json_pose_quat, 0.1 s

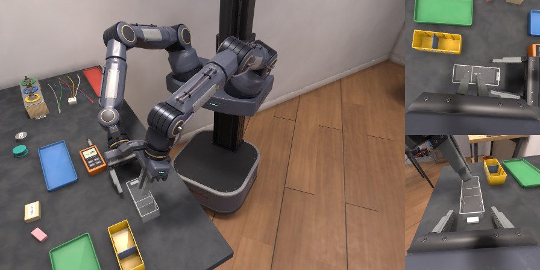R 718 62 22, 45 73 -52, 85 -53 0, 85. L 751 131 81, 33 -21 -92, -53 -85 0, 15. Camera 1098 510 704, -66 -36 -66, -48 88 0
{"right": {"position": [0.718, 0.062, 0.022], "rotation": [0.239, -0.763, -0.425, -0.426], "gripper": 0.085}, "left": {"position": [0.751, 0.131, 0.081], "rotation": [0.056, 0.943, -0.268, 0.190], "gripper": 0.015}}

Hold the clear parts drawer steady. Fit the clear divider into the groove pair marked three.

{"right": {"position": [0.707, 0.046, 0.047], "rotation": [0.238, -0.762, -0.425, -0.427]}, "left": {"position": [0.737, 0.137, 0.117], "rotation": [0.056, 0.943, -0.269, 0.189], "gripper": 0.055}}
